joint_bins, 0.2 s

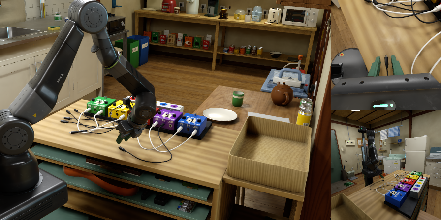R joints 22 44 91 40 61 -127, 483 -91 52, 10 57 -82, 99 -17 0, 28. Torso joints 449. Base. Camera -536 -970 720, 77 52 -37, 57 -82 5

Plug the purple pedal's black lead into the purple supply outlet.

129 134 128 130 124 123 64 128 128 128 128
